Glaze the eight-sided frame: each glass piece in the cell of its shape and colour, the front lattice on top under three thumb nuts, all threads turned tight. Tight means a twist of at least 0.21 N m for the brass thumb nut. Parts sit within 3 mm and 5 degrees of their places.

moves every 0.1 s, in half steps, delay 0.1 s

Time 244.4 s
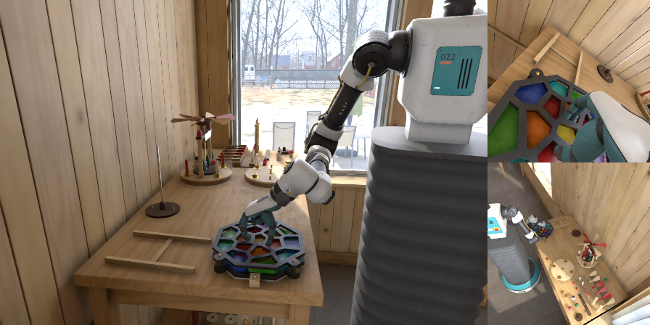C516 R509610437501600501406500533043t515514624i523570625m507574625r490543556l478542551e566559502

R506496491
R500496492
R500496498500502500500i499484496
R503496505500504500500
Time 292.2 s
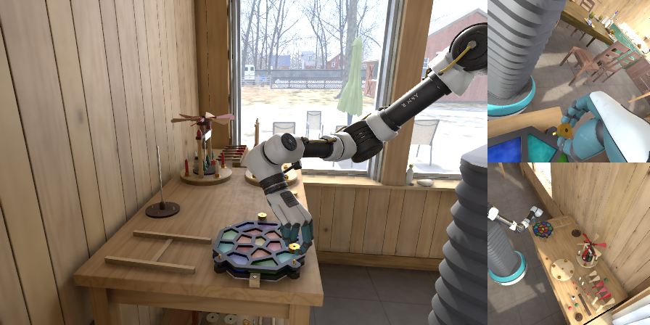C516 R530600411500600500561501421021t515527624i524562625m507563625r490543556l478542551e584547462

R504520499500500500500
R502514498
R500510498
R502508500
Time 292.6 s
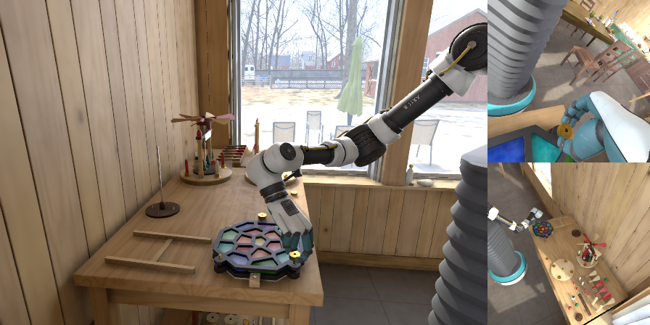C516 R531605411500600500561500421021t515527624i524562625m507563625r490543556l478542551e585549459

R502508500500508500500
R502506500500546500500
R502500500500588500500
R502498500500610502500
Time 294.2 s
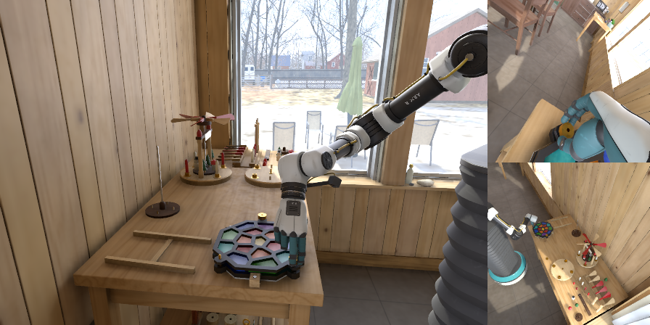C516 R532607412500600500482500402022t515529624i524563625m507568626r490543556l478542551e597541482

R446500496t500496500
R470500462
R530498449i498494499
R575496466i499500500r500499502l500499501
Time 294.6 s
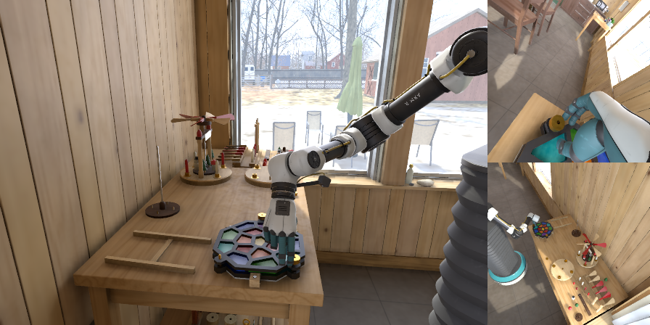C516 R525608412500600500482500402030t515523624i524569626m507569625r490543556l478542551e594545475

R578496509t501501500r500498506l500498505
R545496539t508508500i500502500r500498506
R474496550
R423498532t501502500m500501500r500499503l501499504
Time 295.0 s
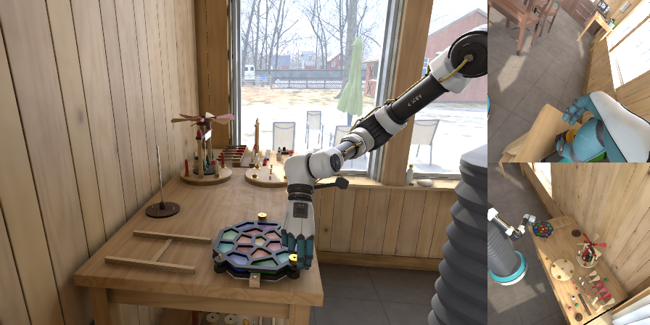C516 R536607413500600500482500402031t515523625i523569626m507570626r490541561l478540555e598540484

R420500490m499496499r500500502l501499502
R456500457t499500500m499492498r500500502l501500502
R528500447i499495499m499498500
R577494466i500499500r500500502l500500501
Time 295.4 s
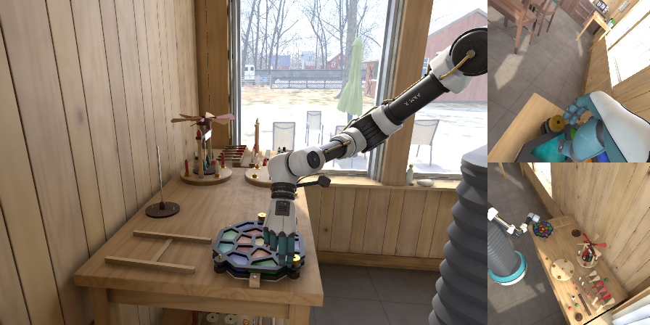C516 R525608410500600500482500402030t515524625i524570626m507569625r490541564l479539558e595547474

R580494510l500500501
R545494539t510507500r500499501
R475496548l500500501
R424500530t501501500
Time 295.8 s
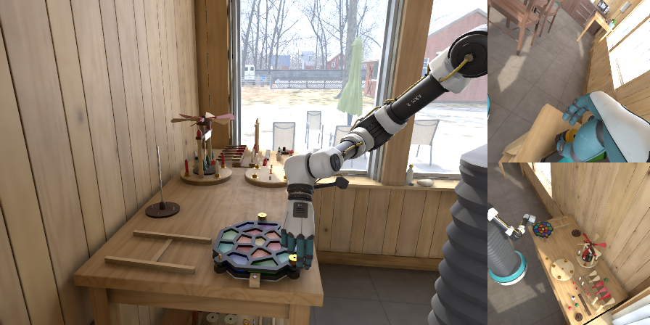C516 R536607413500600500482500402031t515524625i524569626m506571626r490540565l479539559e598540484

R420502490m500495498r500500501
R458502458m500493498
R528498447i499495499m500499499
R577494466i500499500
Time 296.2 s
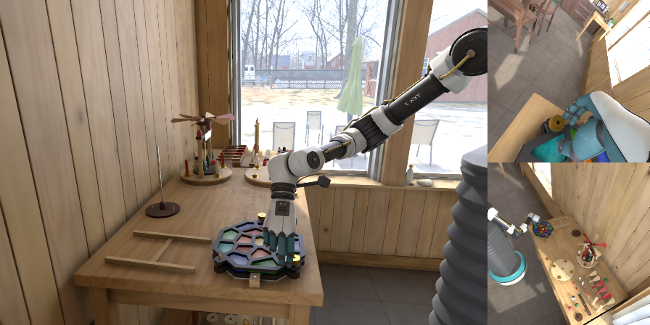C516 R525608410500600500482500402030t515524625i524570626m506569625r490540566l479539559e595547474

R580494510
R546496539t510507500
R475498548
R424500530t501502500
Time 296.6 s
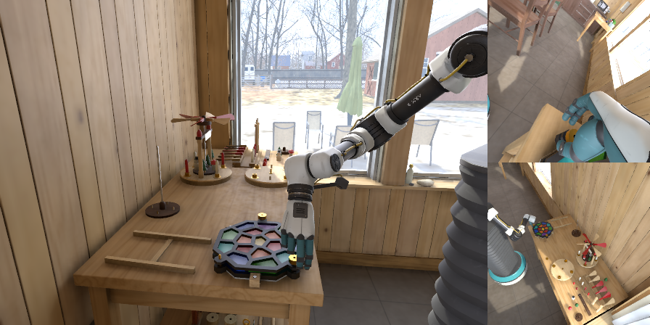C516 R536607411500600500482500402031t515523625i524569626m506569625r490540566l479539559e599542482

R420500490t499500500
R458500458t499500500m500492499
R528498447i499495499m500498500
R577496466i500499500
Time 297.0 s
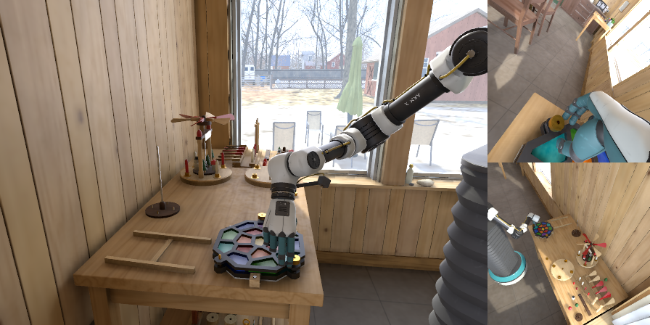C516 R525608410500600500482500402030t515524625i524570626m506569625r490540566l479539559e595547474

R578496509m500501501
R546496539t510507500m500501500
R475496548t504505499
R425498532
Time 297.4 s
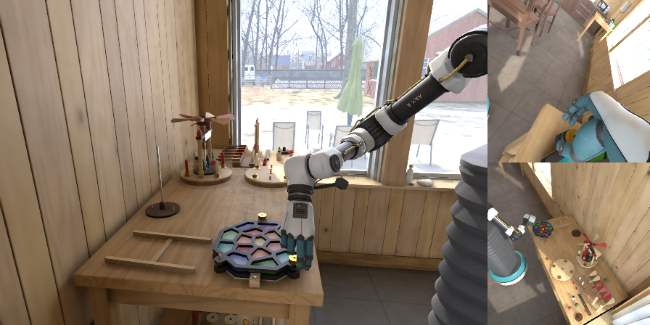C516 R536608411500600500482500402031t515523625i524569626m506569626r490540566l479539559e600542482

R420500490t499500500
R458500458i498496499m499492498
R528500447i498495499m500498500
R578496464
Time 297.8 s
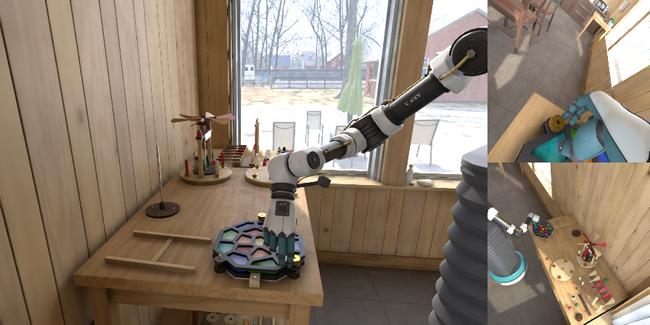C516 R525608410500600500482500402030t515524624i524569626m506569625r490540566l479539559e595547474

R578496509
R546496539t510508500i501500500m500501500
R474496550
R423498532t501502500
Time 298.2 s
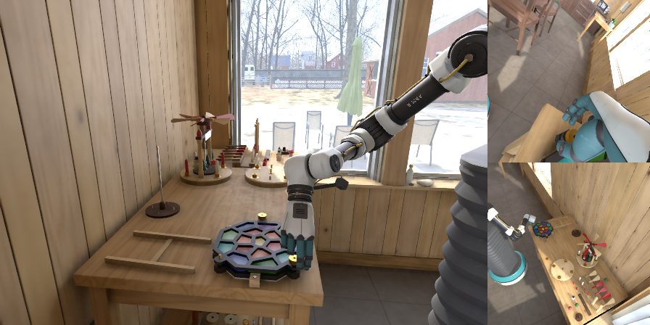C516 R536608411500600500482500402031t514523625i523569626m506569625r490540566l479539559e600542482

R420500490t499500500m499495499
R459502456i498496499m499492498
R528500447i498495499m500498500
R578494464i499499500
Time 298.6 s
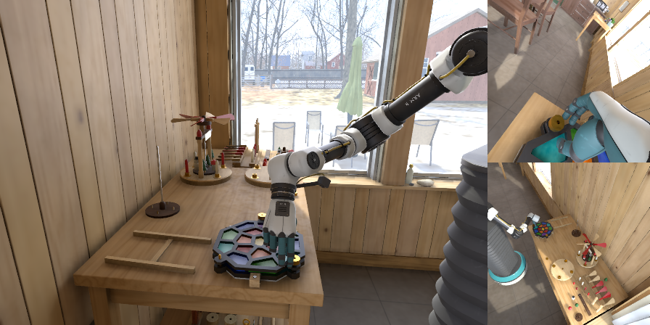C516 R525608411500600500482500402030t515525624i524570626m506569625r490540566l479539559e594545475

R580494510m500501500
R546494539t511507500
R474496550
R423500532t501501500
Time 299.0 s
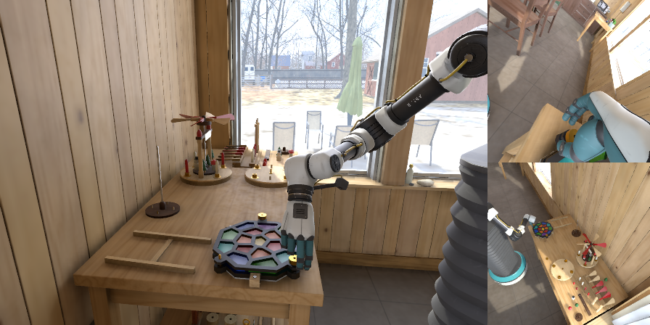C516 R536608411500600500482500402031t514523625i523569626m506569625r490540566l479539559e600542482

R420500490
R458502458m499492499
R523500452m500498500
R563496473
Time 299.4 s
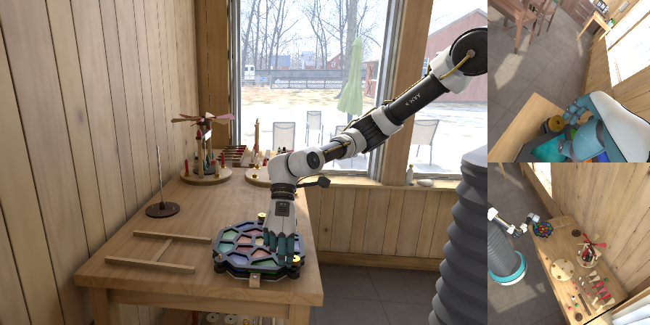C516 R525608410500600500482500402030t515524625i523569626m506569625r490540566l479539559e595547474

R551494503m500501500
R517494516t507505500
R488496516t505507499
Rt501502500
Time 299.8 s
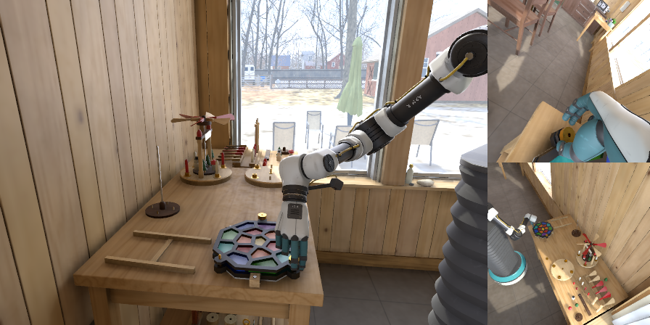C516 R532608410500600500482500402032t514523625i523569626m506569625r490540566l479539559e598545478

hold
hold
hold
R516496504
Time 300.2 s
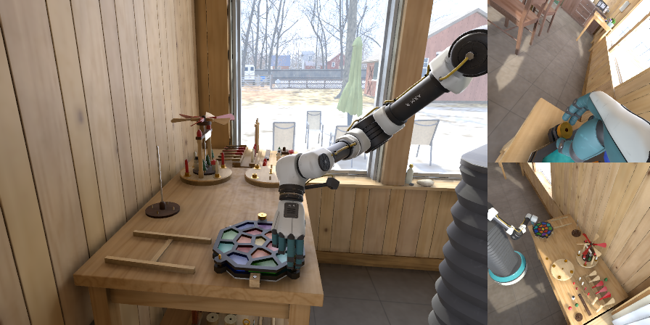C516 R530608411500600500482500402030t515524625i523569626m506570625r490540566l479539559e597544479

R522496511
R491496521
R452498522
R443498491m500496499
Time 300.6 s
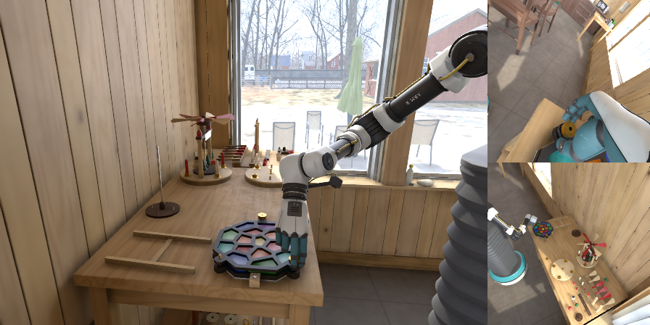C516 R531608413500600500482500402033t515525625i524571626m506573626r490540566l479539559e596541480

R468500460i499495499
R530498447i500496499
R577496466i500499500
R578496509
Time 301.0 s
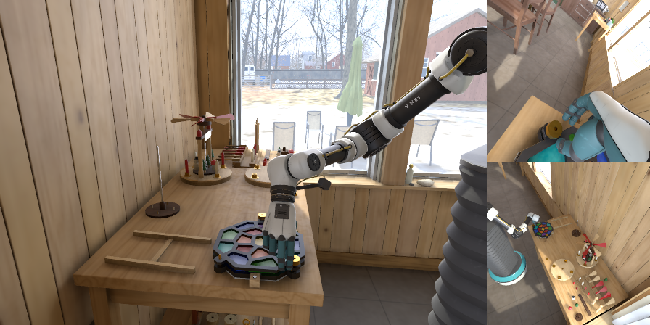C516 R526608409500600500482500402031t514524625i523569625m506570625r490540566l479539559e595547474

R545496539t510507500i500501500
R474496550t505506499
R425498532t501501499
R422500491t499500500
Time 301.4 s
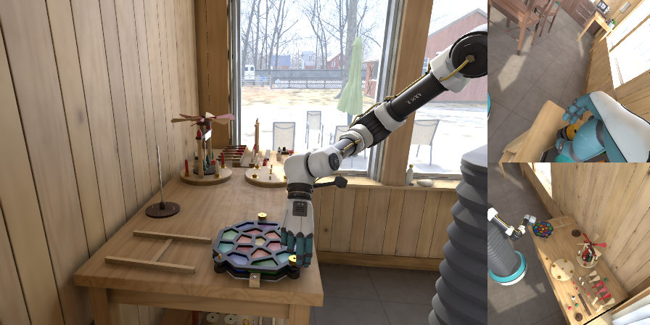C516 R534608413500600500482500402033t516524625i524569625m507574626r490540566l479539559e598540483

R459502456i499495499m499493498
R528500447m500498499
R578496464i500499500m501500500
R578494509m500501501
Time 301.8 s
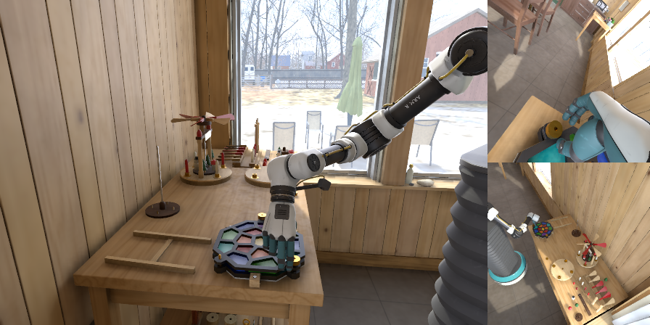C516 R526608409500600500482500402031t514524625i524569625m506569625r490540566l479539559e595547473

R546494539t510507500
R474496550t505506499
R425500532t501502500
R420500490m500495499
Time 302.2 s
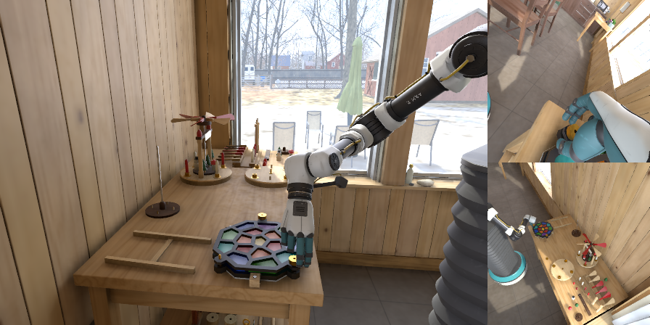C516 R535608413500600500482500402033t515524624i524569625m507574627r490540566l479539559e598540483

R458502458t499499500m500493498
R521500451i499495499m500498499
R564496471i500499500
R551494503m500501500
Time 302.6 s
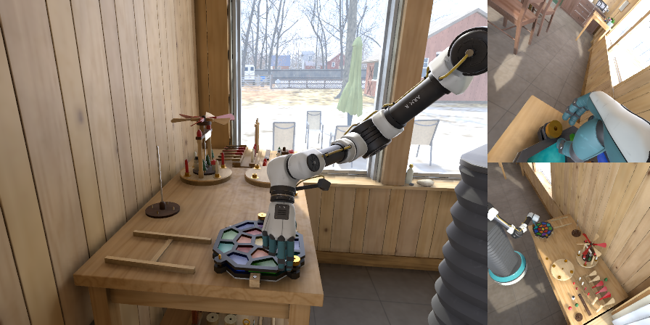C516 R525608409500600500482500402030t515524624i524569625m506569625r490540566l479539559e595547473

R514494518t508504500
R488496516t507507500
R488498508t502503500
Rt500501500
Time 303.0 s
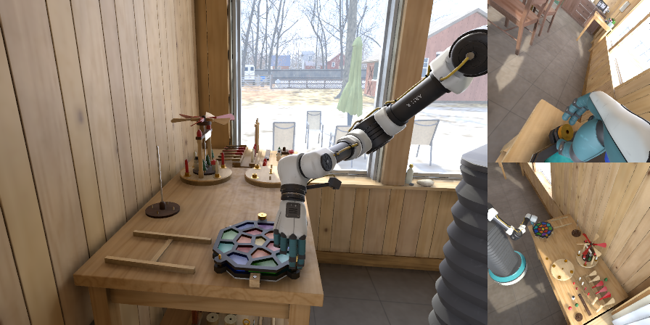C516 R530608411500600500482500402030t516524624i524569625m506570625r490540566l479539559e597544478

hold
hold
R502500498t499505500i500495500m500495500
R502502498500506500500
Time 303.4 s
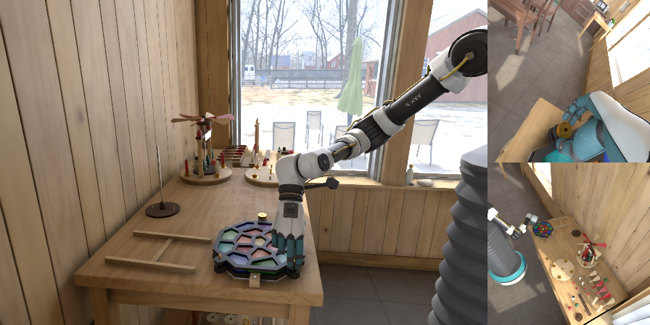C516 R530608411500600500482500402030t516525624i524569625m506570625r490540566l479539559e597544478

R500502498500534500500t500505500i500494500m500495500
R500500498500566500500t500502500i500499500m499500500
R502498498500586500500t502516496i499493498m500495498r500500498l500500499
R505498497500594500500t504528490i498487496m499489495r500500497l501500497
